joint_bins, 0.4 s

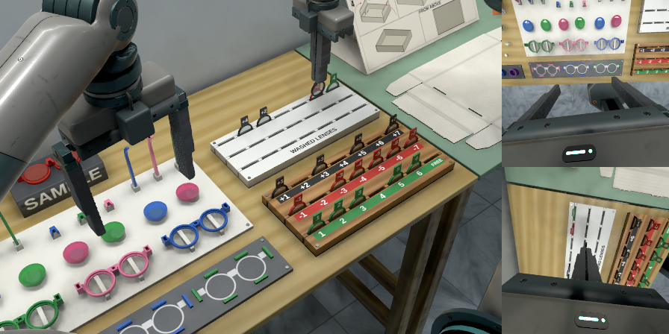R joints 94 40 -85 85 -89 97 -38, 683 -273 105, 1 -1 -100, -99 11 -1, 2. L joints 116 48 -88 111 114 -103 67, 511 248 263, 0 0 -100, 0 -100 0, 128. Torso joints 606. Base. Camera 49 437 771, 56 -45 -70, -66 -75 -5

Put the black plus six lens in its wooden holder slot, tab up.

125 161 126 195 132 122 162 0 128 128 128 128 128 128 128 255 127 128 128 128
